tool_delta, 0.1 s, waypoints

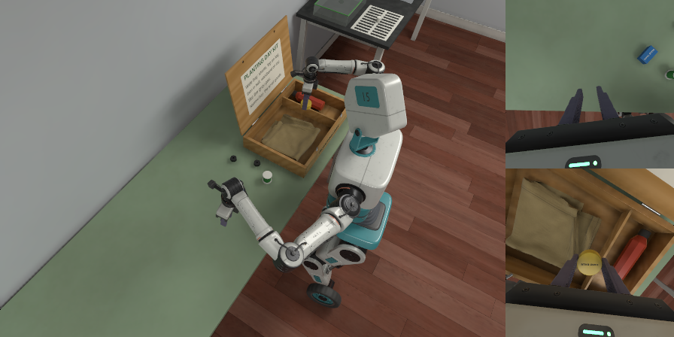R 286 1467 1472, 0 100 0, 26 0 97, 56. L -104 1379 731, -14 99 6, 42 0 91, 34. Base. Camera 1621, 0 81 58, 100 0 0

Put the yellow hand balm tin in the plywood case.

R499501500500500500494 L500501500500500499500 B500500446
